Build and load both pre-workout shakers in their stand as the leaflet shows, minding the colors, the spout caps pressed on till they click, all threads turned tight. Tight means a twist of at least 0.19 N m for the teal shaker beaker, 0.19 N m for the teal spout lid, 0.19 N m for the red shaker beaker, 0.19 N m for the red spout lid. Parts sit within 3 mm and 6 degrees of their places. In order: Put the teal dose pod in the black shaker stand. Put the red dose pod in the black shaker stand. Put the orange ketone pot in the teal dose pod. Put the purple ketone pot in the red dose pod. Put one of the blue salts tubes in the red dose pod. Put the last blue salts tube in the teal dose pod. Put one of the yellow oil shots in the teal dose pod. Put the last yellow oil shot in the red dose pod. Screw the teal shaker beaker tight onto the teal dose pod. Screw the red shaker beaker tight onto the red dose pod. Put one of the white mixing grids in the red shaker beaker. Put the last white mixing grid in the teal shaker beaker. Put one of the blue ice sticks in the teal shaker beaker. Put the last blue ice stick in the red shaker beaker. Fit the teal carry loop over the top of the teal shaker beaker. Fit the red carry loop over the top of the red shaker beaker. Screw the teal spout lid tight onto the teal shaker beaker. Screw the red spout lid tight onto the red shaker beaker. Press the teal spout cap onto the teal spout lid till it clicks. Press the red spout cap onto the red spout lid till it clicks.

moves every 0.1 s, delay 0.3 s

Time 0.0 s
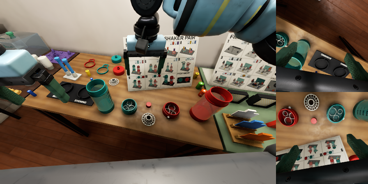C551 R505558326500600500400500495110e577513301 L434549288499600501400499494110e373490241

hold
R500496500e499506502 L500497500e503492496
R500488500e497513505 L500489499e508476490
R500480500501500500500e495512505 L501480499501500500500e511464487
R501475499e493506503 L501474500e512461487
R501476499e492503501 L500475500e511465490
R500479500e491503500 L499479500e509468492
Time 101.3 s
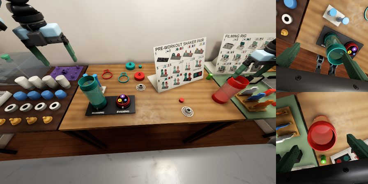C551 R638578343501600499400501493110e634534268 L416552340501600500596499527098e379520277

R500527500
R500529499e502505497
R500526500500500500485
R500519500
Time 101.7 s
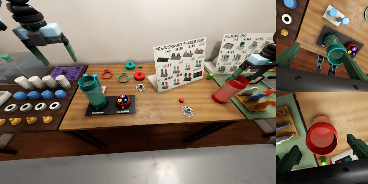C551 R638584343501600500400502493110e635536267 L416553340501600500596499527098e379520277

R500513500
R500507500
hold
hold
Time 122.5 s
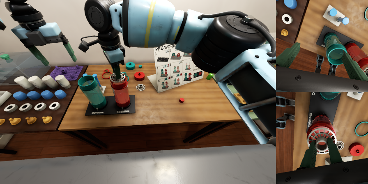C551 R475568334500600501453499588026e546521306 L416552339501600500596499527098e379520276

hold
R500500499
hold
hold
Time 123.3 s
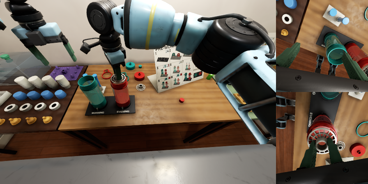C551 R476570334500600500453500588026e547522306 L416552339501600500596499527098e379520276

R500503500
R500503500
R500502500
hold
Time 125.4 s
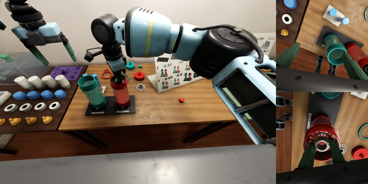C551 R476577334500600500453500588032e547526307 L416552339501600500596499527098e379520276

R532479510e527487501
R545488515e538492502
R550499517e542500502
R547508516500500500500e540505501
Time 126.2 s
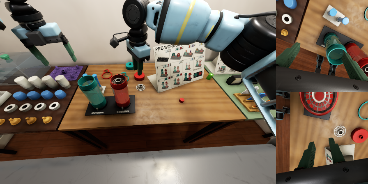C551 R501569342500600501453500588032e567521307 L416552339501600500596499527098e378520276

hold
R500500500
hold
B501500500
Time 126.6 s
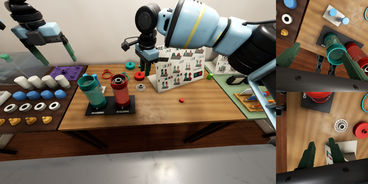C551 R507573344500600500453500588032e574524307 L416552339501600500596499527098e379520276

B505504500
B511510500
B519517500
B527524500
B532529500
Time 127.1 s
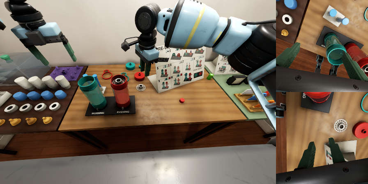C551 R507573345500600501453500588032e574524308 L416552339501600500596499527098e378520277

B536532500
B537533499
B535532499
B533530500
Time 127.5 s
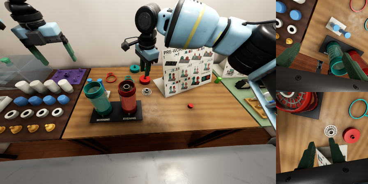C551 R507573345500600501453500588032e576524305 L416552339501600500596499527098e380520274

B529526500
B523520500
B516513500
B507506500
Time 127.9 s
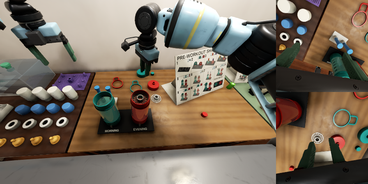C551 R507573344500600500453500588032e576524305 L416552339501600500596499527098e380520275

hold
hold
hold
hold
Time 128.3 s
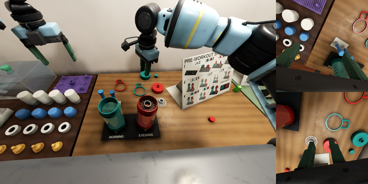C551 R507573344500600500453500588032e575524306 L416552339501600500596499527098e379520276

hold
hold
hold
R507502498500500500503
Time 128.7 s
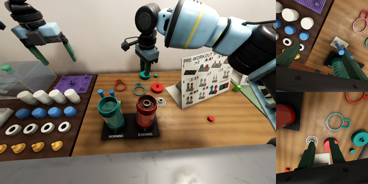C551 R507573344500600500453500588032e574524307 L416552339501600500596499527098e379520276

R515508496500500500510
R523522495
R528535493500500500507
R530543493500499500500
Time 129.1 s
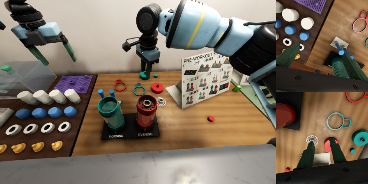C551 R509574344500600501453500588041e576524307 L416552339501600500596499527098e379520276

R529544493e530519492
R529546493
R528546493
R525543494
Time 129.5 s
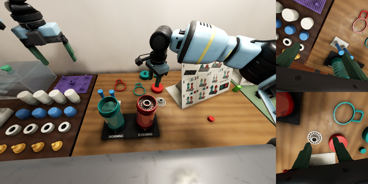C551 R520587341500600501452500588049e588532305 L416552339501600500596499527098e379520276

R521539494
R515530496500499500500
R509521498e505506497
R504511499
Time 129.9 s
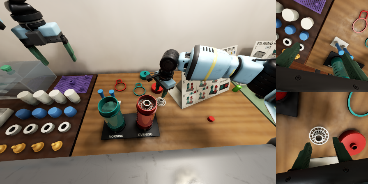C551 R533609338500600500452500588049e598541301 L416552339501600500596499527098e379520276

hold
R500500500
hold
hold
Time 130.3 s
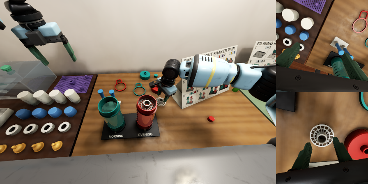C551 R536616337500600500451500587049e602545299 L416552339501600500596499527098e379520276

hold
hold
hold
R500500499
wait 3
R501506501
R501512501
R500516500
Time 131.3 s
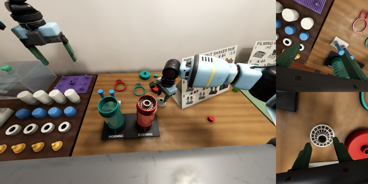C551 R536616336500600500451500587049e602545299 L416552339501600500596499527098e379520276

R499516500500501500490
R499513500
R500510500500500500500
hold
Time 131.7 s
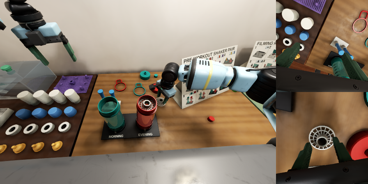C551 R537622336500600500451500587049e601547299 L416552339501600500596499527098e379520276

hold
R500500500500500500482
hold
hold
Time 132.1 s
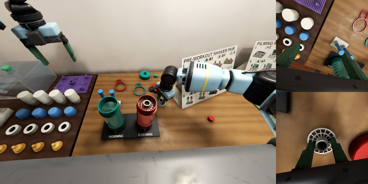C551 R537625336500600500452500588039e601550299 L416552339501600500596499527098e379520276

hold
R500500500500500500492
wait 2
R499491499500499500490
R496480499
R487470497500497500500
R478465493500495500500e489482507
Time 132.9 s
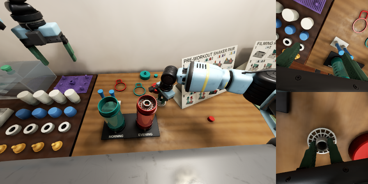C551 R537625336500600500452500587027e601550299 L416552339501600500596499527098e379520276

R473462491500493500500e484479509
R470462490500492500500
R468462490500492500500
R467464489500491500500
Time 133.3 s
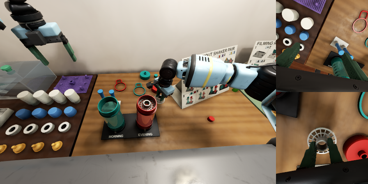C551 R531613335500600500448500585026e599544301 L416552339501600500596499527098e379520276

R466465488499490500500
R465465488499490500500
R466466487500490500500e473479505
R467465485500490500500
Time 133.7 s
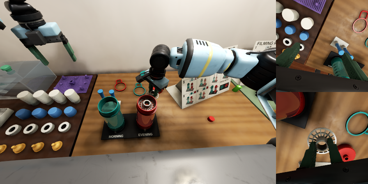C551 R518597331500600501437499578026e590536305 L416552339501600500596499527098e379520276

R468464483500490500500
R470466481500490500500
R469471477500490500500
R466477473500491500500
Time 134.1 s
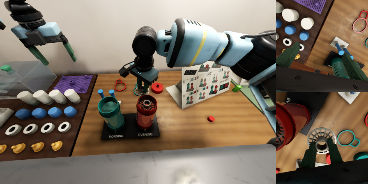C551 R502581325500600500426500567026e577528307 L416552339501600500596499527098e379520276

R464484470500491500500
R464491468500492500500e466491497
R467497471500494500500e469493496
R471501474500495501500e472497496
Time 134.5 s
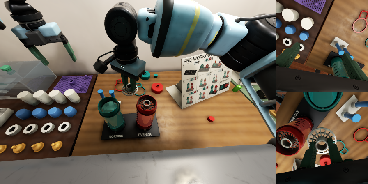C551 R488568315500600501417500556026e564521307 L416552339501600500596499527098e379520276

R478504481500496501500e480500497
R487507488
R494505494499499500500
R498501498
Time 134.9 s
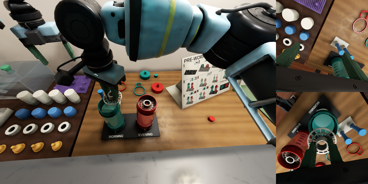C551 R474566302500600501412500547026e550518306 L416552339501600500596499527098e379519276

hold
hold
R501503502
R501506502
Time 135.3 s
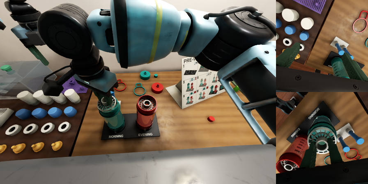C551 R470568299500600500411500545026e546519305 L416552339501600500596499527098e379520276

R501505501
R501502501501500501500
hold
R500500500500500500500
hold
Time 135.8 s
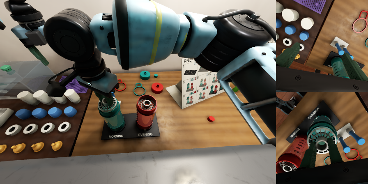C551 R470570299500600500411500545026e547520305 L416552339501600500596499527098e379520276

hold
R499501500
R499502499500500499500
R499503499
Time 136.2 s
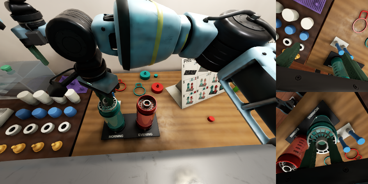C551 R470570300499600500411499545026e547520306 L416552339501600500596499527098e379520276

R500503500
R500503501
R500503500
R500502500
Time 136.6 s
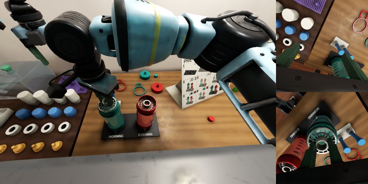C551 R470570299500600500411500545026e546520306 L416552339501600500596499527098e379520276

hold
hold
R501505500
R501511500500500501500
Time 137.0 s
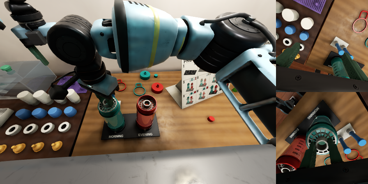C551 R470572299500600500411500545026e546521306 L416552339501600500596499527098e379520276

R501513500
R500512500
R500507500
hold
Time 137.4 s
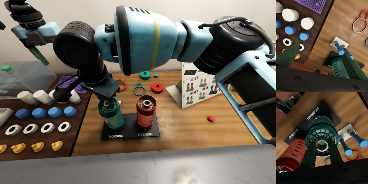C551 R470575299499600500411499545026e547522306 L416552339501600500596499527098e379520276

hold
hold
R499500500500500500510
R499500500500500500506
hold
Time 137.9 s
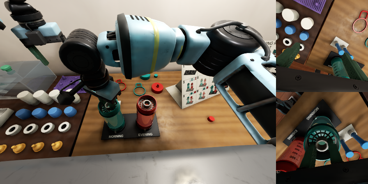C551 R470577299499600500411499545026e547524307 L416552339501600500596499527098e379520276

hold
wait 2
R500491499 L507498498500501500494
R501481501 L515499496500503500477
R508473509 L524509493500506500500
